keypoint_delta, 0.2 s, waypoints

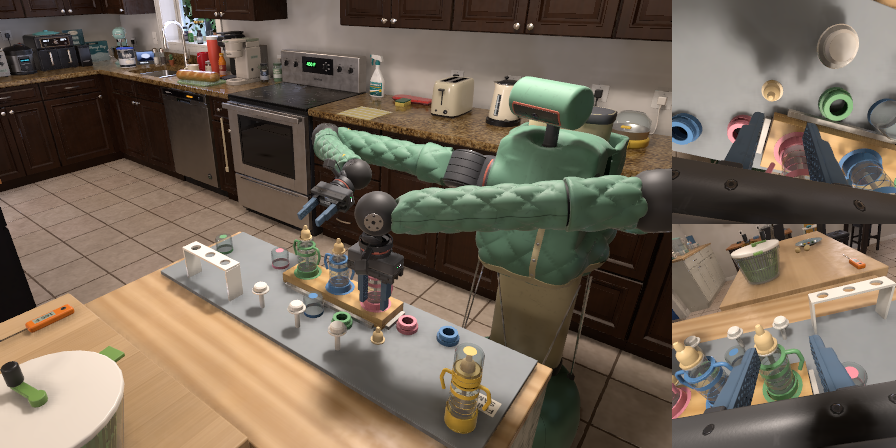R -74 549 1132, -61 30 -74, -77 0 63, 53. L 74 614 853, -1 100 1, -80 -1 60, 42. Base. Camera 721, -1 45 89, 100 1 0

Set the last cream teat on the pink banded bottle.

R500500501 L507521485501499502498499497 B500500500
